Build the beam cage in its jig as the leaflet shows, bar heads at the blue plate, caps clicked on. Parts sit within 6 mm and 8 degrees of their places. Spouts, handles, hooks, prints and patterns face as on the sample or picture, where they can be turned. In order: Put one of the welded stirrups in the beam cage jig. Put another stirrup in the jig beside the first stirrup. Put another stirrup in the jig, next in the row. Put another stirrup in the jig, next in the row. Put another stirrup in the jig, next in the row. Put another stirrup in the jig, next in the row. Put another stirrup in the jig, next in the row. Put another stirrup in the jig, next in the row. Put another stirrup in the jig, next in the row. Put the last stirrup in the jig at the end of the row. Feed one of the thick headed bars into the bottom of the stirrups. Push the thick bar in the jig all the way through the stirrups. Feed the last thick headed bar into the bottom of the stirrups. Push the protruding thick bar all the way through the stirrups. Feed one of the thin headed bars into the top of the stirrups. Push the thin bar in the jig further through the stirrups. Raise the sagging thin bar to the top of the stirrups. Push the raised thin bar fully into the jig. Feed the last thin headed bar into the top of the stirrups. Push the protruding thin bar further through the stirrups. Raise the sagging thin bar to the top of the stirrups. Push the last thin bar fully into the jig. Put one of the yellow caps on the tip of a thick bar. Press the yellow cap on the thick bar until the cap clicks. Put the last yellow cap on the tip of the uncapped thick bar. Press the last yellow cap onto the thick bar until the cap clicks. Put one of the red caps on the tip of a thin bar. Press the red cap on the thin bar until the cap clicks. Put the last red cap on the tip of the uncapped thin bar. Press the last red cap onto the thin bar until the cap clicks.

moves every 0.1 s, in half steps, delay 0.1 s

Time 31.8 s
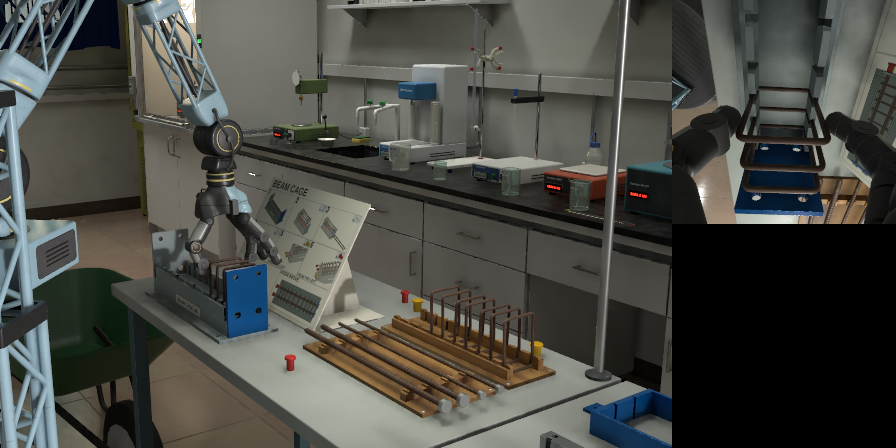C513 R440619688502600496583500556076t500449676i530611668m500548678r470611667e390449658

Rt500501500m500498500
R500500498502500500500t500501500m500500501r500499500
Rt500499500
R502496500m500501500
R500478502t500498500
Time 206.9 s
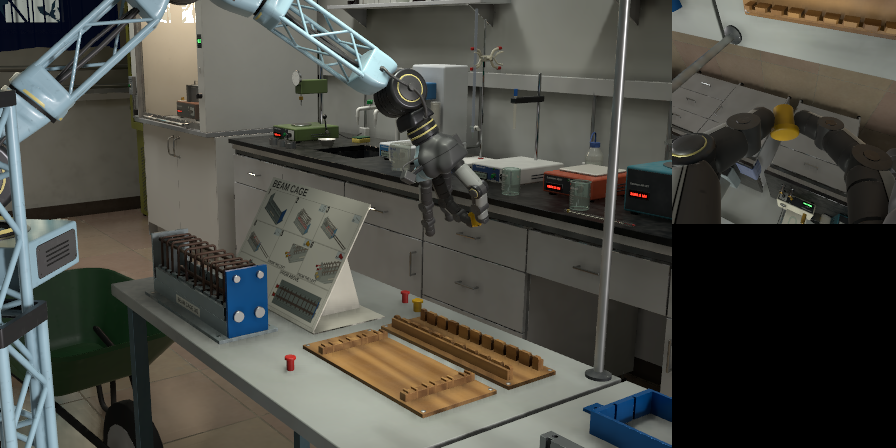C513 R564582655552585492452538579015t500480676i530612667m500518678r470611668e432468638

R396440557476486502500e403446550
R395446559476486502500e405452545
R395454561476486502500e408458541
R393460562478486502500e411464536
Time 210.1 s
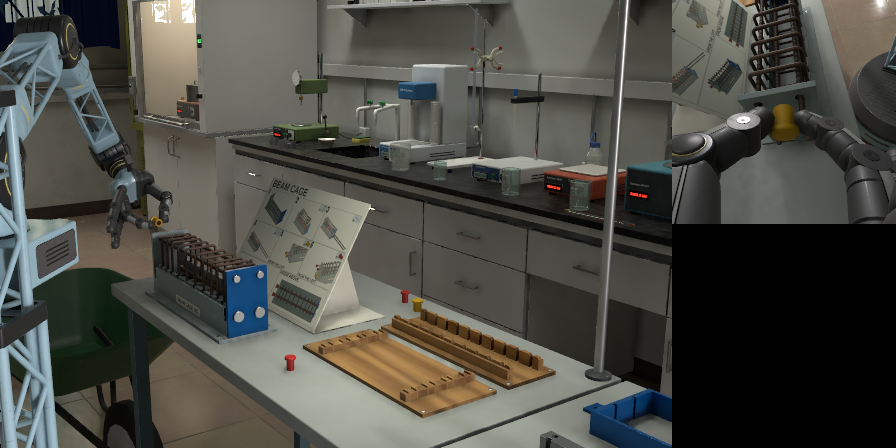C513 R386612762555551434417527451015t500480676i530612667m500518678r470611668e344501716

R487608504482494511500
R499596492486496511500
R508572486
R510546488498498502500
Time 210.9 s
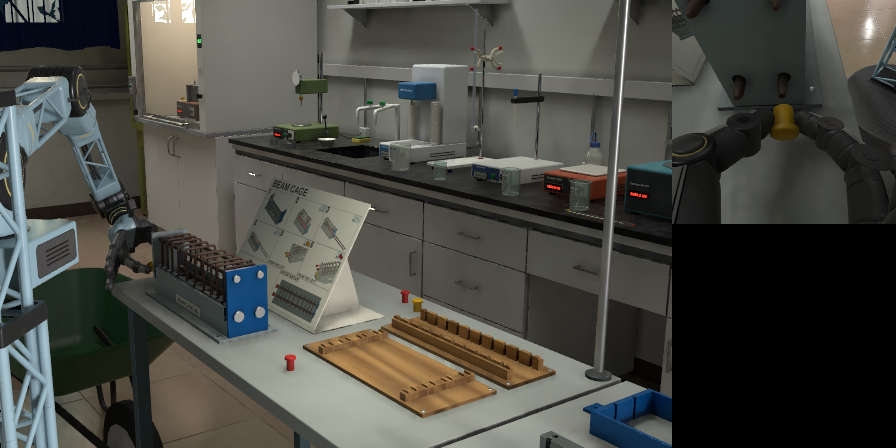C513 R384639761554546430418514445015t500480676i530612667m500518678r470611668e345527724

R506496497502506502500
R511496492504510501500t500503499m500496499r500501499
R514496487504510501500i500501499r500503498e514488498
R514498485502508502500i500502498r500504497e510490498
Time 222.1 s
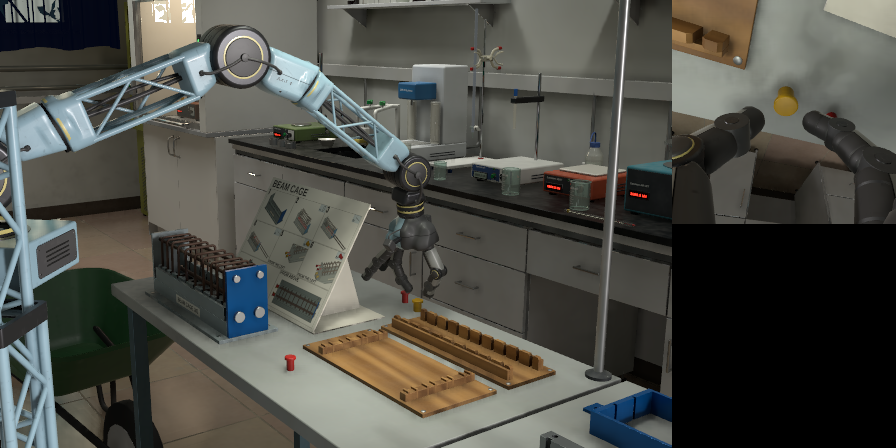C513 R546639707512598513425500566034t500470676i530625657m500527678r470624657e452507653

R500532502
R500528500
R500522498
R498514498
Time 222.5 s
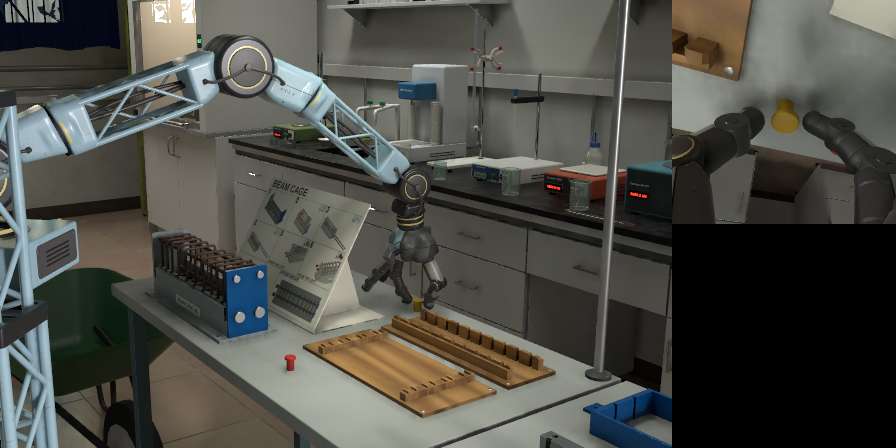C513 R546645707512598513425500566034t500470676i530625657m500527678r470624657e453511654

hold
hold
hold
R500478500
R502458500500498500500
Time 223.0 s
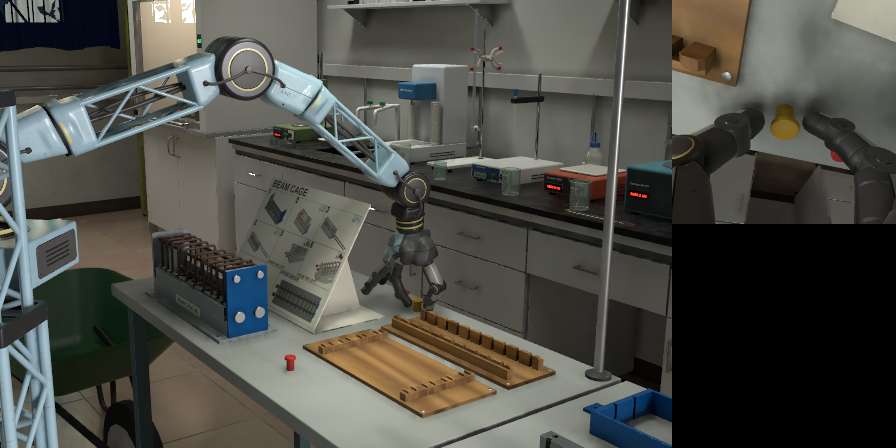C513 R546646707512598513425500566034t500470676i530625657m500527678r470624657e453512654

R510450500504490499500
R522458498508480499500
R534468496512472498500
R534476498516468497500
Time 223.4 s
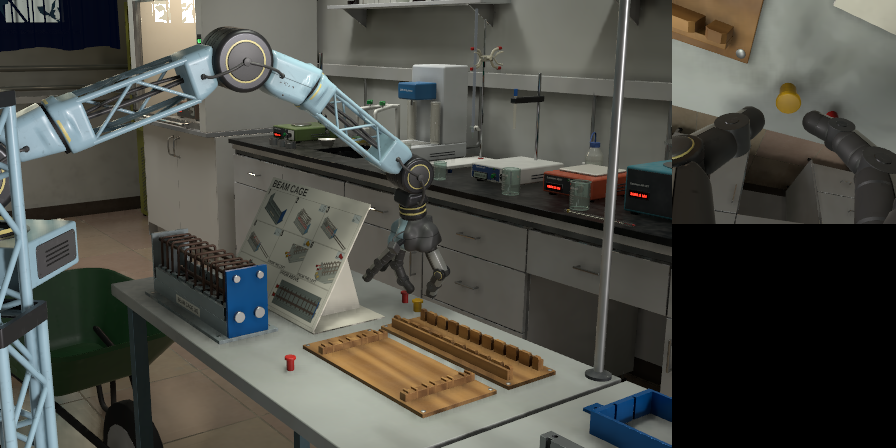C513 R548637707511598517420499561034t500470676i530625657m500527678r470624657e454507650

R534478498516468497500
R532480498516468497500
R516488497516468497500
R499496496516468497500
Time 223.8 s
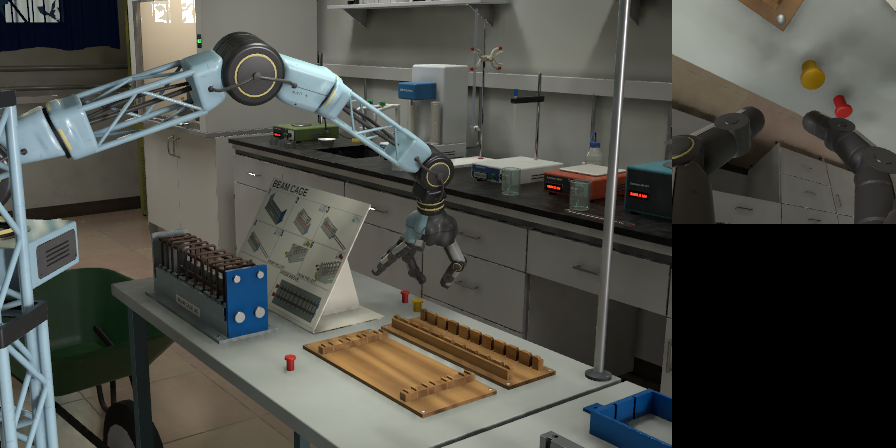C513 R555632707507595529408495539034t500470676i530625657m500527678r470624657e460512638

R489498496515468495500
R483500497515468495500
R481502497516468497500e514514455
R481502497516466499500
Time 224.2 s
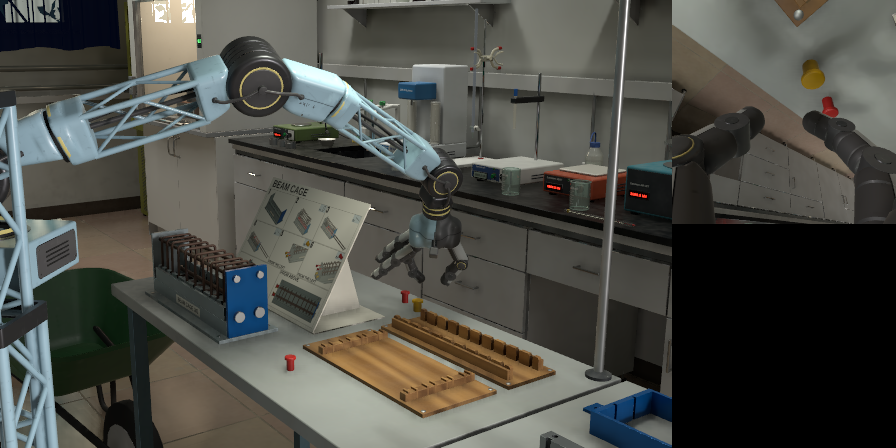C513 R554632707502591540401495515034t500470676i530625657m500527678r470624657e464515627

R483502497516466497500
R483502497516468497500e518538442
R481502497514472498500e524554429
R485502497512474500500e520566429
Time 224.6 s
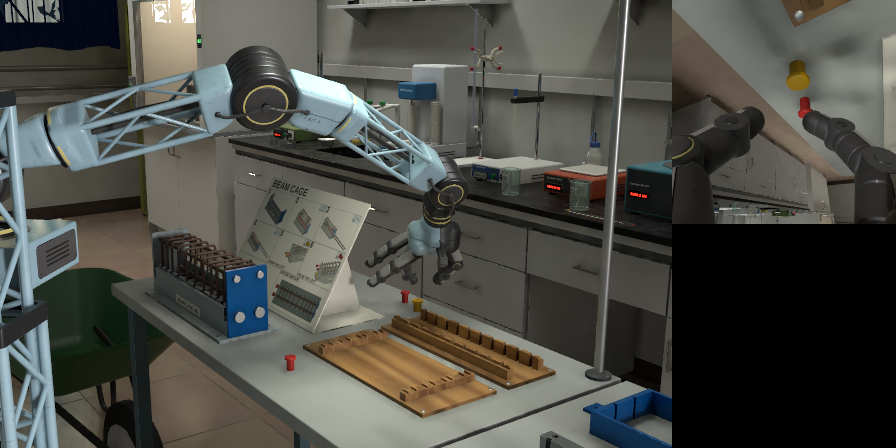C513 R550632707492586550401497489034t500470676i530625657m500527678r470624657e467520617

R489502498510478500500e516570440
R492500499510484498500e513562449
R496500499506490499500e506544466
R498498498
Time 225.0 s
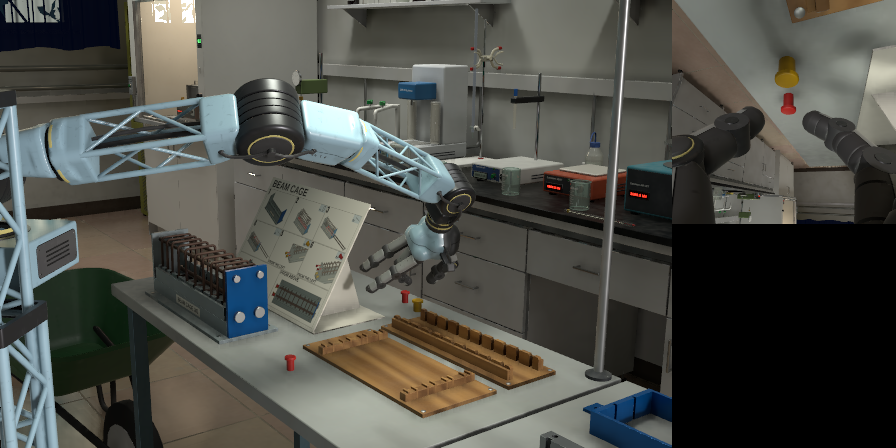C513 R547632706484582555404500472034t500470676i530625657m500527678r470624657e471536603

hold
hold
hold
R500516500
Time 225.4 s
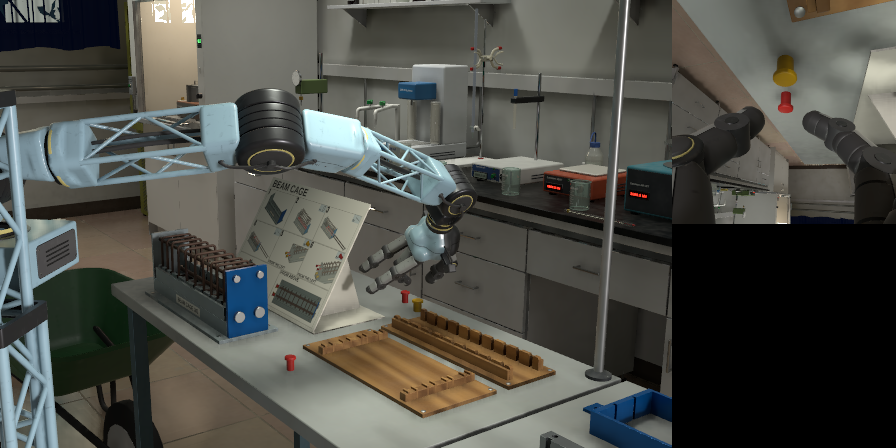C513 R547632706484582555404500471034t500470676i530625657m500527678r470624657e471536603

R500530500e504528499
R500538502e504536499
R500536500e504534497
R498534500
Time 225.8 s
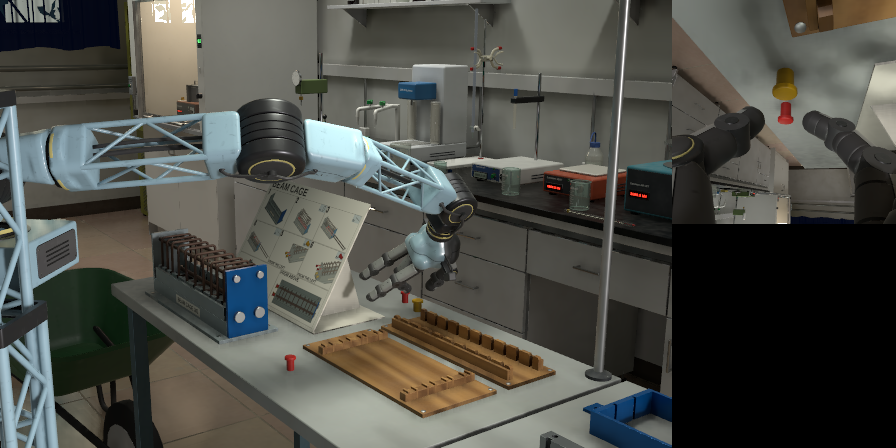C513 R547637706483582555404500471034t500470676i530625657m500527678r470624657e472541603

R500532500
R500528502
R500524500e501528496
R500514500e501520496
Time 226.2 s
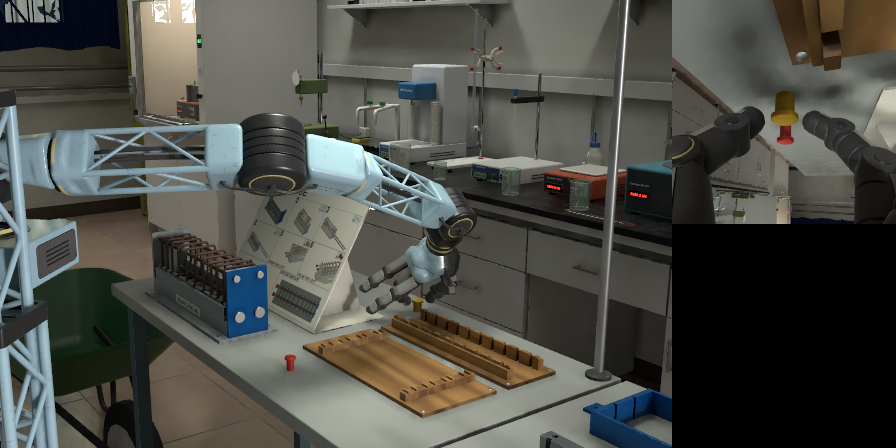C513 R547645707483582555404500471034t500470676i530625657m500527678r470624657e472546603

Re500504500
hold
hold
Rt500501500m500498500
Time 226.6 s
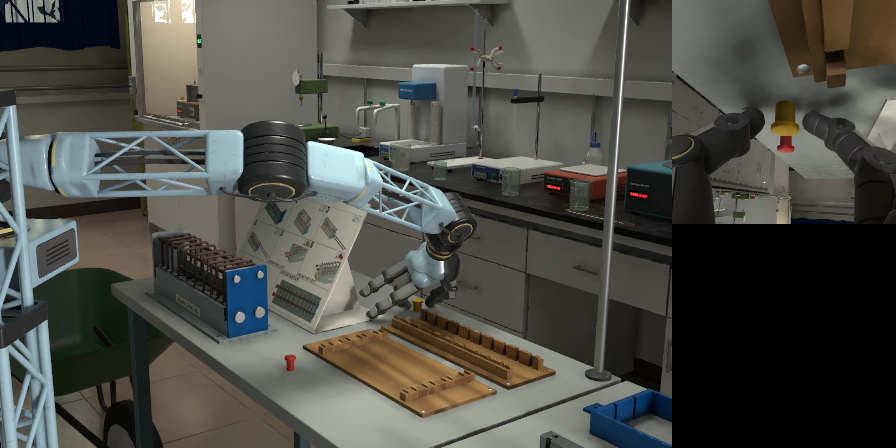C513 R547647707483582555404500471034t500470676i530625657m500527678r470624657e472549603

Rt500504500m500495500
Rm500495500
Rt500504500m500495500
Rt500504500m500495500
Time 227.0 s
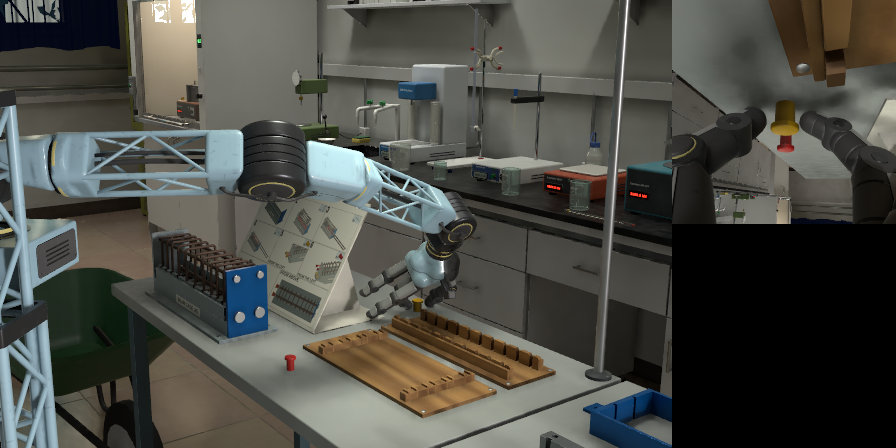C513 R547646707483582555404500471027t500473676i530625657m500523678r470624657e472549603

Rt500504500m500495500
Rt500504500m500494500
Rt500501500i500499501m500496499r500499501
R500496500t500501499i500494505m500496498r500495505
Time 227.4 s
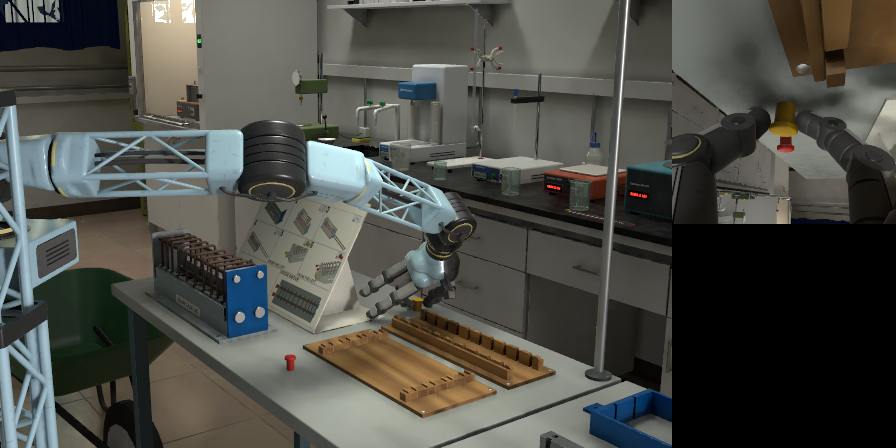C513 R547647707483582555404500471020t500476676i530625657m500519679r470624657e472549603

R500478500t500504499i500493506m500494498r500493506
R500454500i500493506r500493506
R500430500495498497500i500492506
R504414499491496494500r500495503
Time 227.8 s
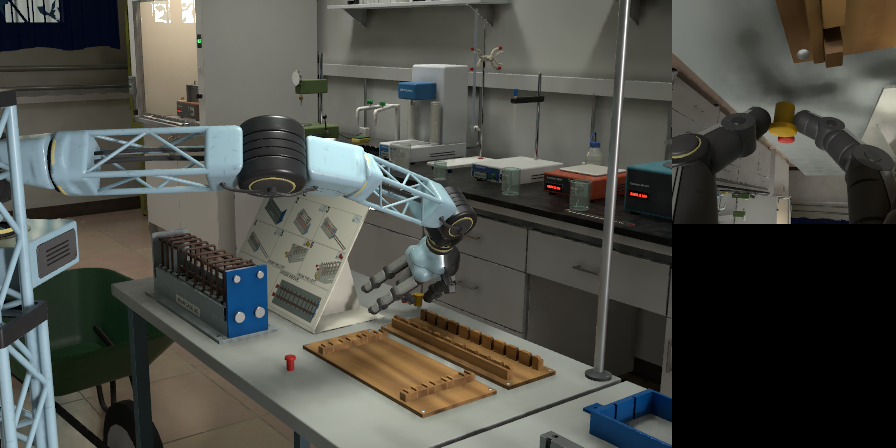C513 R547642707484582555404500471019t500476676i530619662m500518678r470618662e472545602

R511394502484494493500
R519378503480494491500i500497502r500496503
R527370505478494490500i500497502r500497502
R529370505478494490500
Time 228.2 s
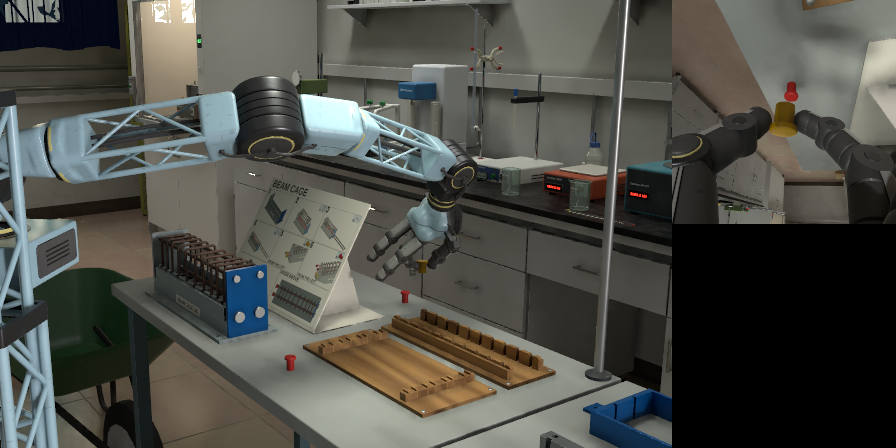C513 R550616707487589544406503467019t500477676i530612667m500519679r470613666e469525610

R522370510476492492500
R505372515476492492500
R468384526476492490500
R431400533476492490500e460406525
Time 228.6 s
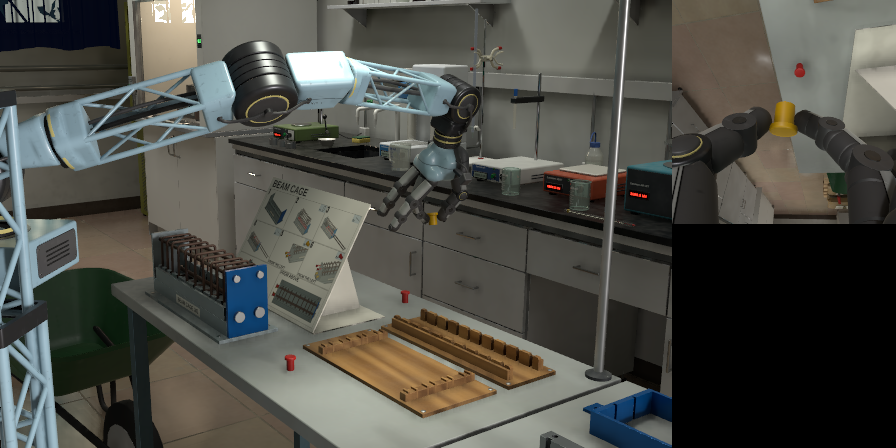C513 R554592708491595530407503463019t500477676i530611668m500519679r470611667e465516622

R401426538476492490500e455400510
R385452541476492492500
R377470540477492494500
R373478539477494494500
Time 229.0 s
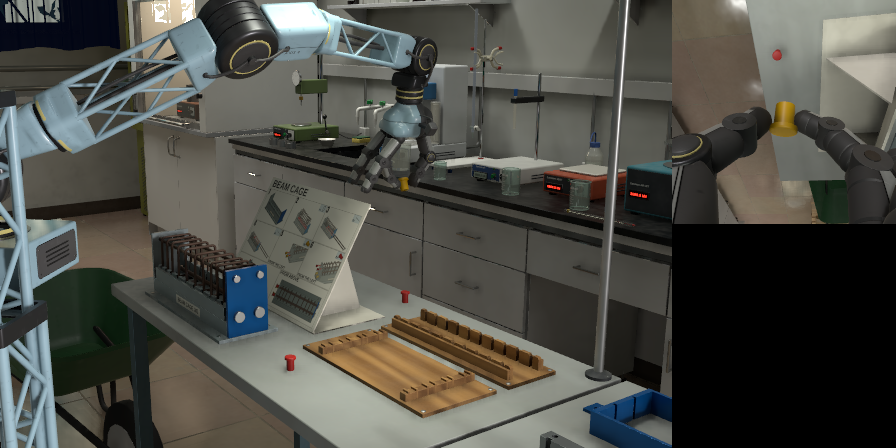C513 R535576715497599513410503457019t500477676i530611668m500519679r470611667e455494625

R371486539477494494500
R373492541477492494500e450446541
R374498543477492496500e454460547
R374502543477492496500e455468555
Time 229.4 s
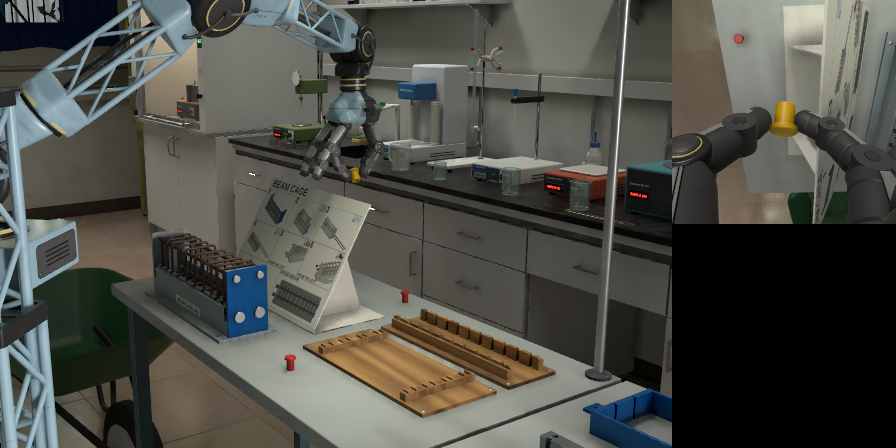C513 R507572723503600496412500452019t500477676i530611668m500519679r470611667e443478632

R372506543475492496500e454476561
R374508543475492496500e457482567
R376512543475494496500e458492571
R376514545477494496500e458500574
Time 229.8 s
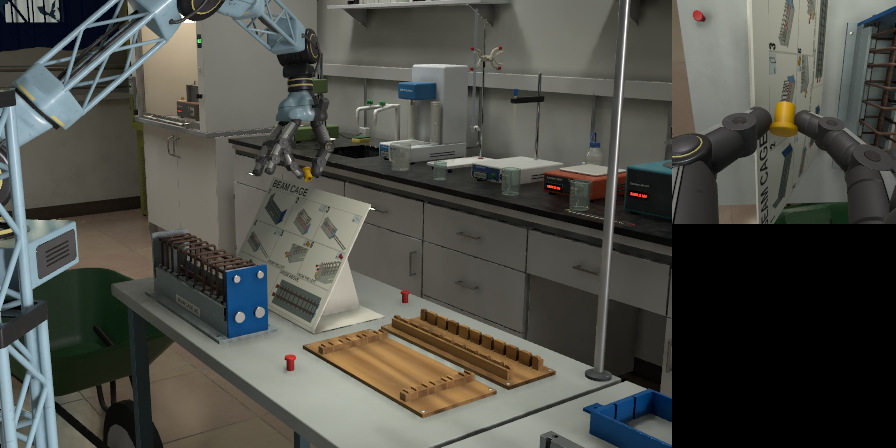C513 R477574733508597477416494447019t500477676i530611668m500519679r470611667e430471648

R374518547477492496500e461510578
R376520546475492496500
R378526546475494498500
R381528548475494498500
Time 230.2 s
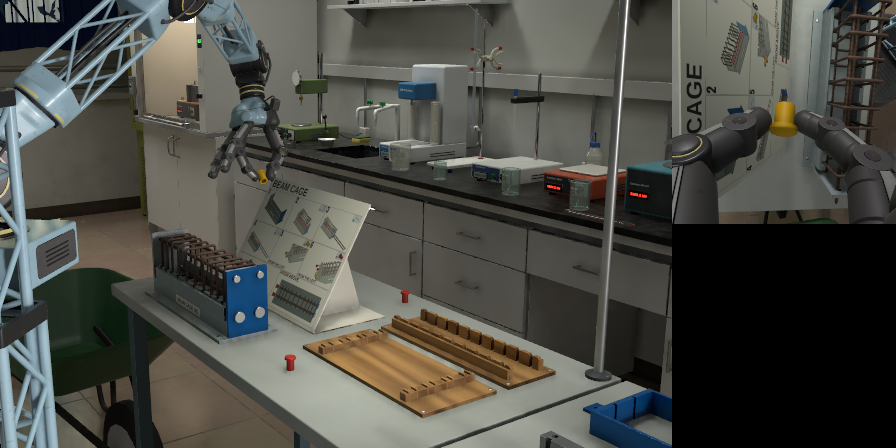C513 R450578742513591460418487444019t500477676i530611668m500519679r470611667e421474665

R381534550475494498500
R383538551477494498500e456556597
R386546553477494498500e454568598
R389552552475494498500e447578601
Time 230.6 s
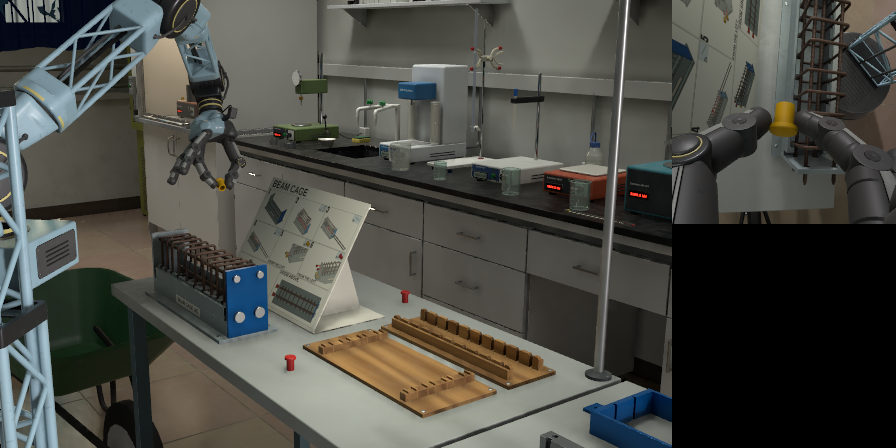C513 R427584751516583447420480443019t500477676i530611668m500519679r470611667e414482681

R394562555475494498500e441590602
R404570554475494498500e436602599
R419580549477494498500e437612590
R435588544479494498500
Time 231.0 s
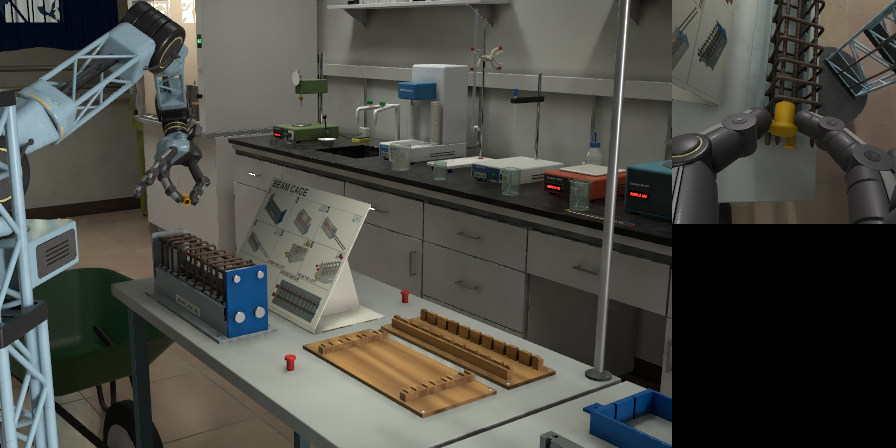C513 R404597763520572434422470444019t500477676i530611668m500519679r470611667e401501702

R453600535479496498500e422616573
R472610525478496500500e406616566
R488610514480496500500e412614552
R502602502484496499500e441606533
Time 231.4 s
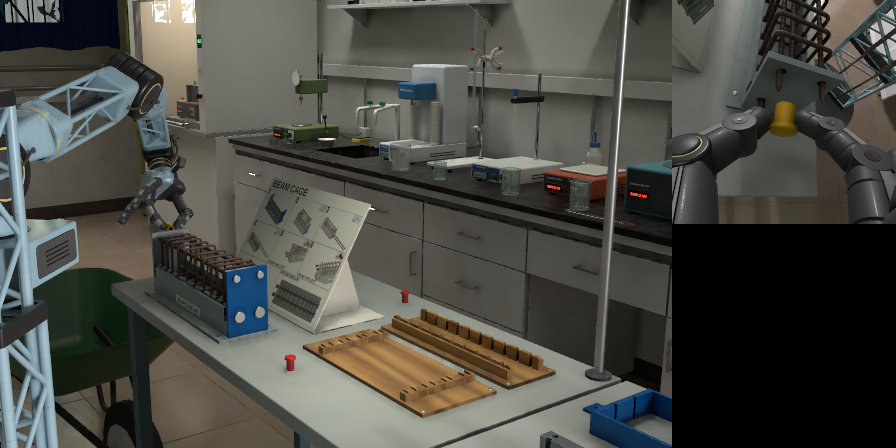C513 R393618770523559423424462448019t500477676i530611668m500519679r470611667e384527719

R510584490489496498500e477582516
R514560485
R508536490500498500500
R503514495
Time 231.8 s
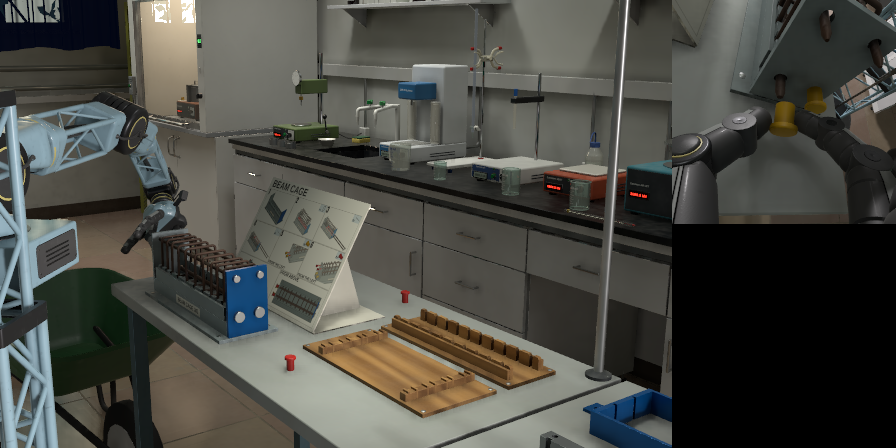C513 R395637769525552418424458450019t500477676i530611668m500519679r470611667e376546723

hold
hold
hold
R500500500
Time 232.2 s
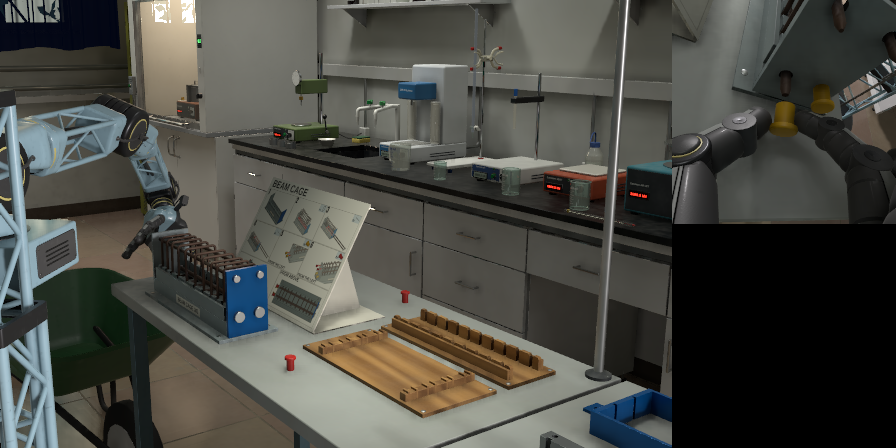C513 R395638768525552418425458450019t500477676i530611668m500519679r470611667e376546723

hold
R503500493502496502500t500503499i500501499m500496498r500501500
R506500487505494503500i500503498m500496499r500502499
R509500484504494501500t500502500i500504497m500497499r500503498
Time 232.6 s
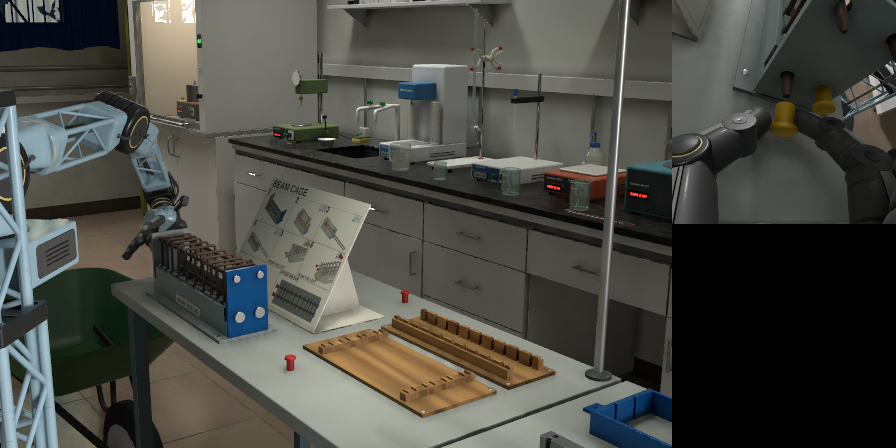C513 R395638767527553420426458447019t500477676i530611667m500519678r470612667e378542723

R509500484i500505497r500504497
R509500484i500504497r500504497
R509498484i500503498r500504497
R506498491500500502500t500502499i500502498m500497499
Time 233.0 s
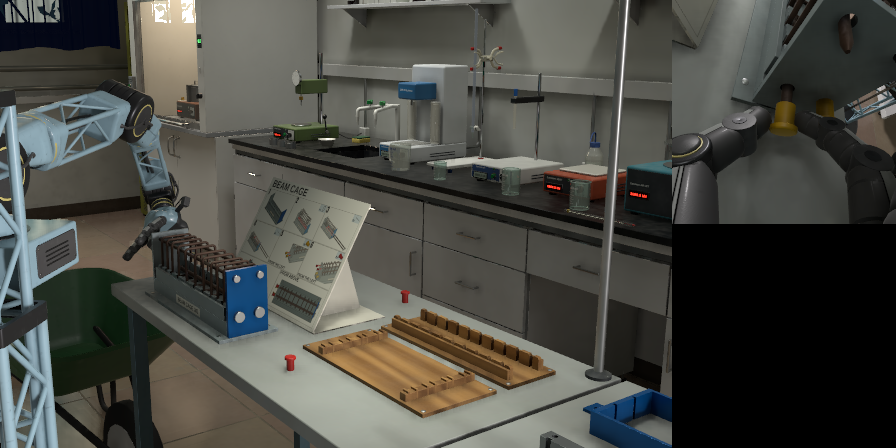C513 R397638764528554421427458446019t500476676i530616664m500519679r470616664e380538722

Ri500502498r500503498
R500502500500500500500i500502498
R500500500
Ri500502499r500501499
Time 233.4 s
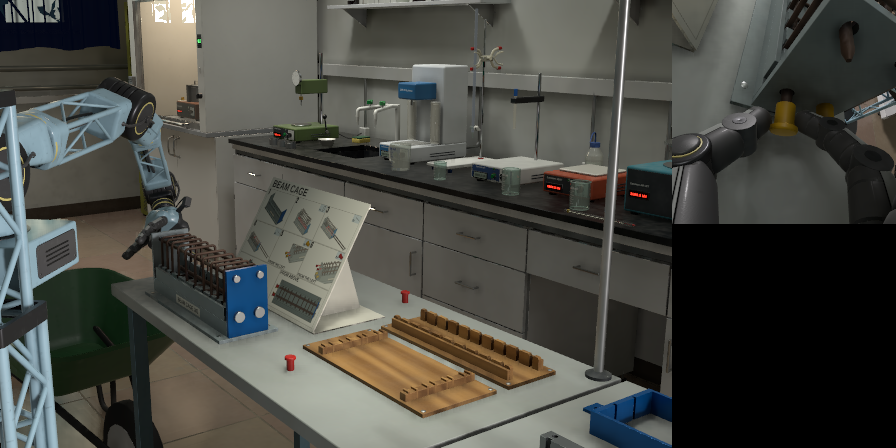C513 R398638763528554421427458446019t500477676i530618662m500519679r470619662e381537721

hold
R502500498
R505498493
R506498491
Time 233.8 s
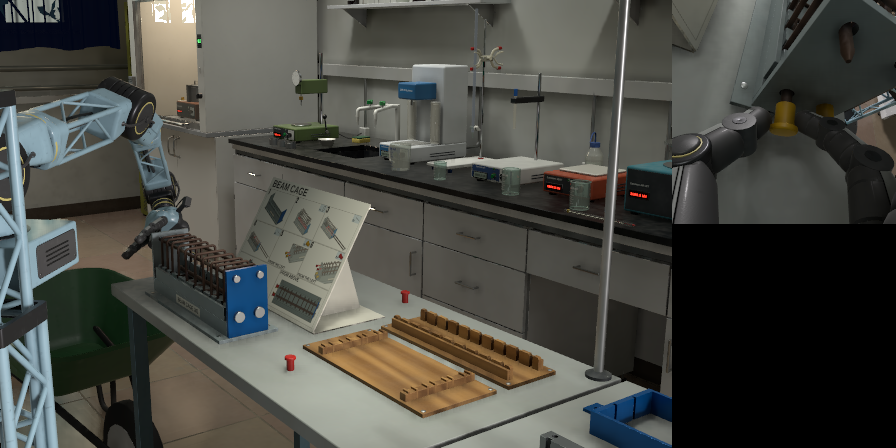C513 R398638763528554421427458446019t500477676i530620661m500519679r470620661e382536721

R505500493
R502500498
hold
hold
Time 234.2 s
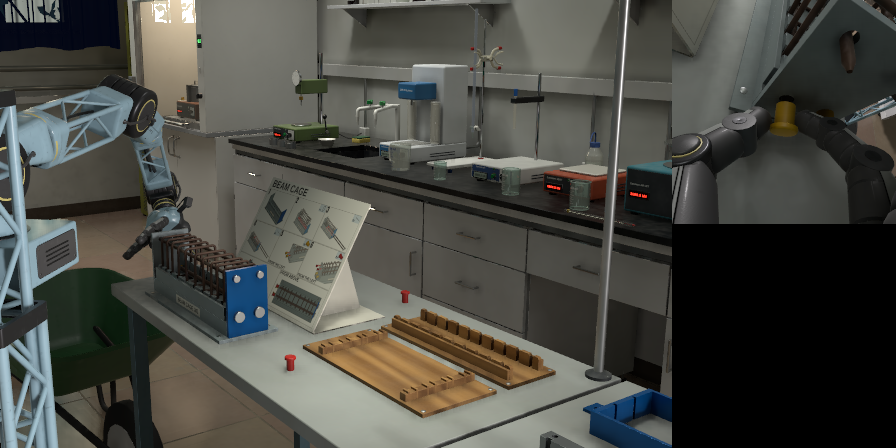C513 R399638762528554421427458446019t500477676i530620661m500519679r470620661e382535721

Rt500501500m500498500
Rm500499500
Rt500499500m500501500
hold
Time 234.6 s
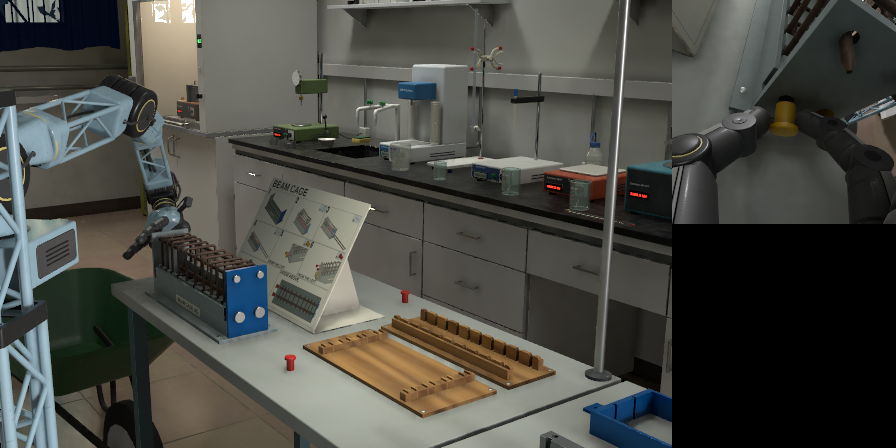C513 R399638762528554421427458446020t500476676i530620661m500520679r470620661e382535721

Rt500499500m500501500
Rt500498500m500501500
Rt500497500m500503500
Rt500494500i500501499m500507500r500501499
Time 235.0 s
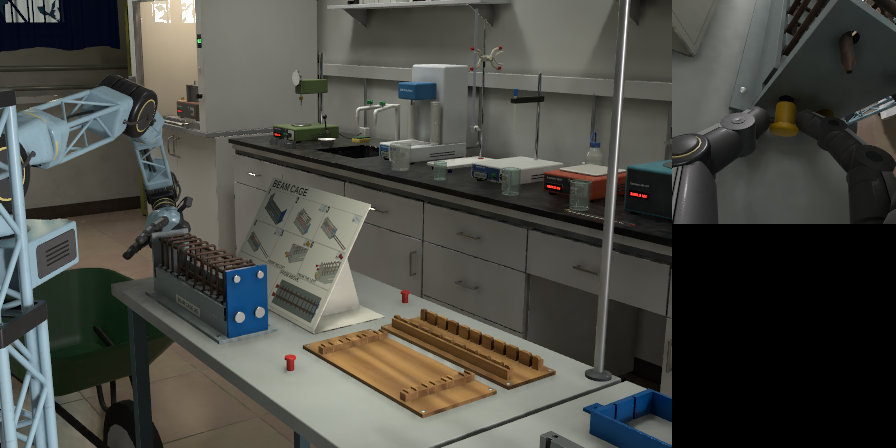C513 R399638762528554421427458446024t500474676i530620661m500521679r470620661e382535721

Rt500496500i500503497r500503497
Rt500498500i500504497m500504499r500504497
hold
Ri500502498r500502498
R500498502i500501499
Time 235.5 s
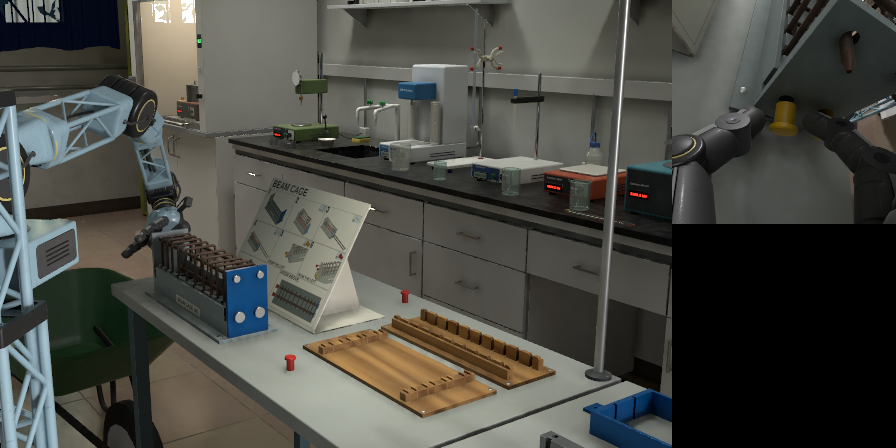C513 R399638762528554421427458446033t500471676i530624658m500527678r470624658e382535721

R496492511
R492486522
R488488524507504505500
R490494522512510512500
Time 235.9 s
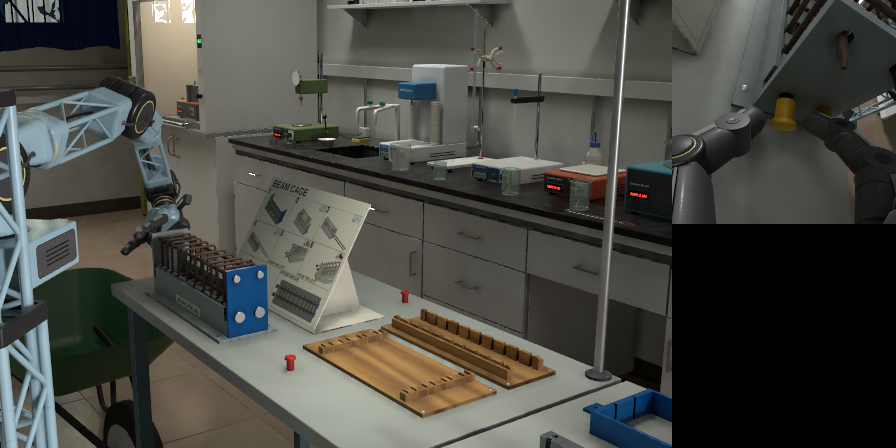C513 R397636765527555421427458446033t500471676i530625657m500527678r470624657e381536721

R491498518519514517500
R489502518522518518500
R486498513524518520500
R487500504524518522500
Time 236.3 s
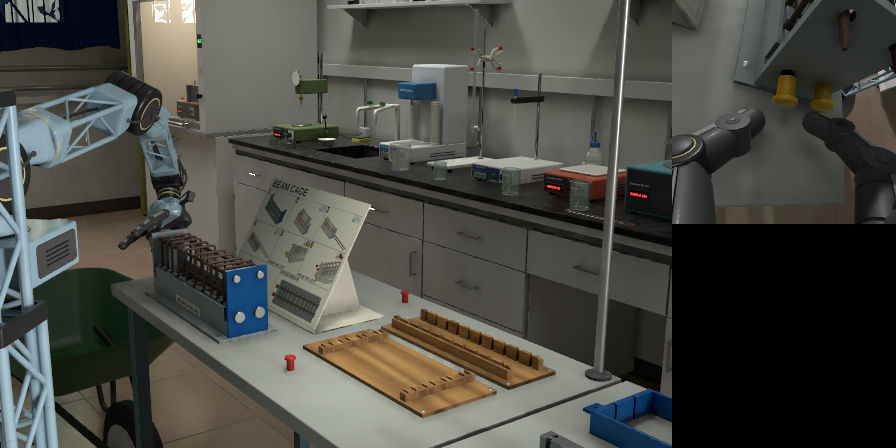C513 R395636770512568427427457448033t500471676i530625657m500527678r470624657e389531718

R488498492526520522500
R487498484526520522500
R487496482524518520500
R487496482522518518500
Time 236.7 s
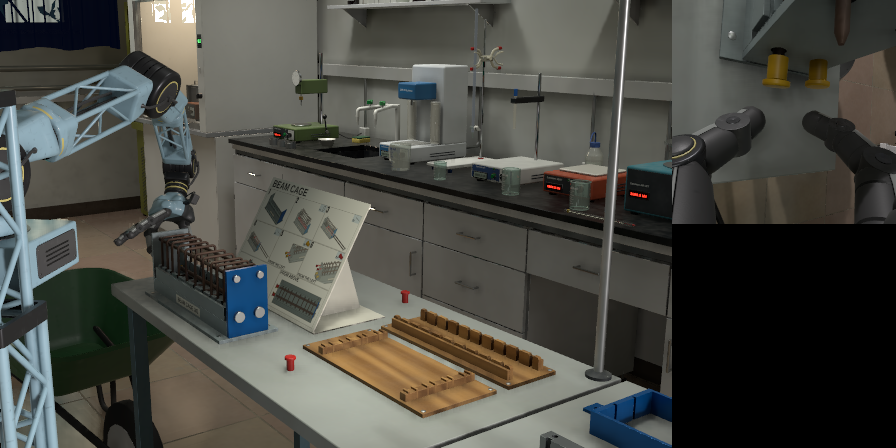C513 R391636768492580441426455449033t500471676i530625657m500527678r470624657e402519709

R489498486517514517500
R494498489512510512500
R497498494507506507500
hold
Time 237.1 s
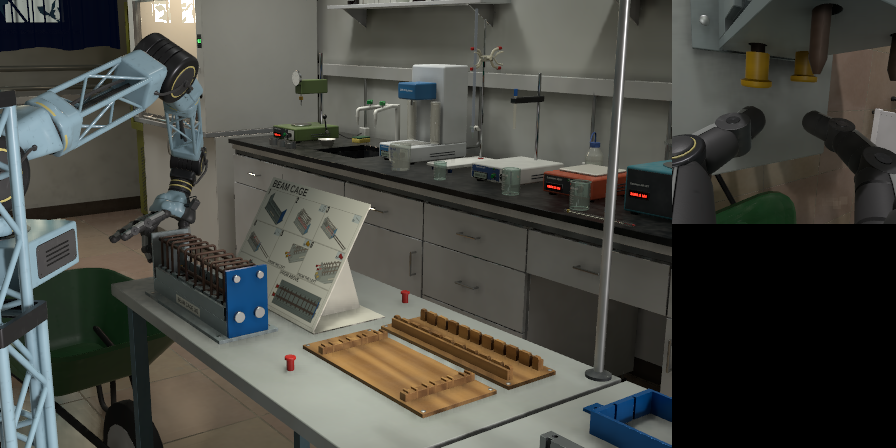C513 R389636766479585452426453451033t500471676i530625657m500527678r470624657e410513703

hold
hold
R487508517
R482512524
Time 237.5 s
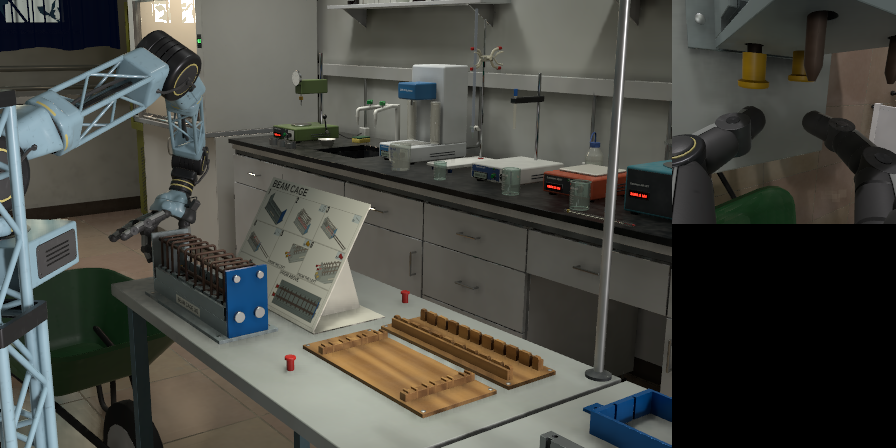C513 R389636766478585452426453451033t500471676i530625657m500527678r470624657e410513702

R513494481
R547470433
R539472444
R504494491
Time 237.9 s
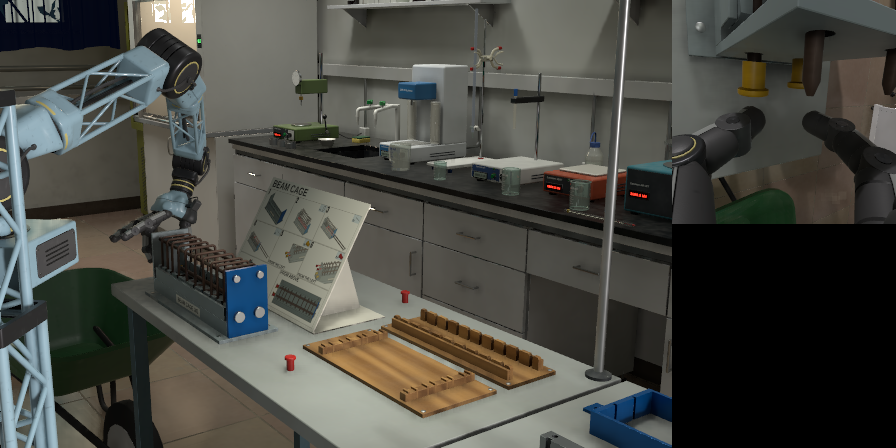C513 R392634762478585452426453451033t500471676i530625657m500527678r470624657e412509700

R497504507t500502499
hold
hold
R498502500
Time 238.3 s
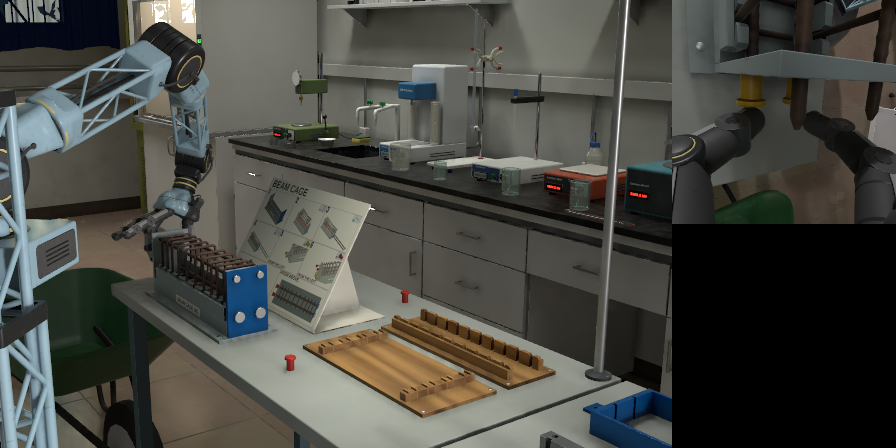C513 R392634761477585452427453451033t500471676i530625657m500527678r470624657e413508699

hold
hold
R489492518500500498500m500499500
R482482538499504496500t500501500i500498502r500499502
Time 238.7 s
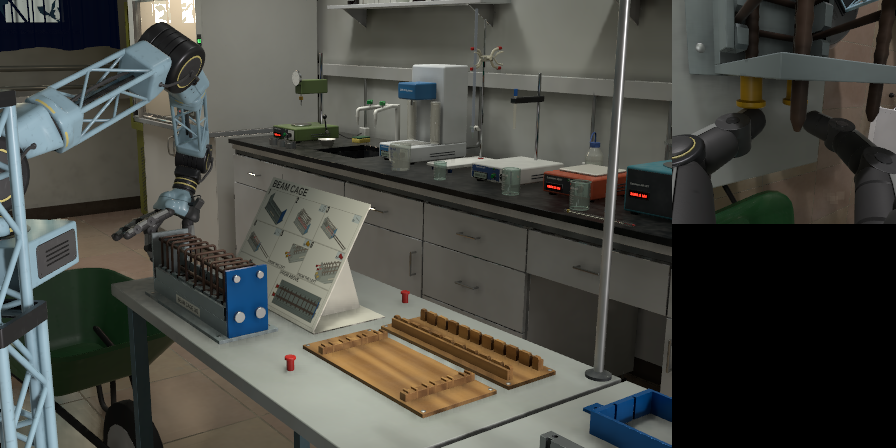C513 R392634761478585452427453451033t500471676i530625657m500527678r470624657e413508699

R492468548496514491500i500499500r500501500
R516454546495524483500i500499501m500499500r500500501
R549438536495532474500i500499501m500499500r500498502
R578426525494538468500i500501499r500499500
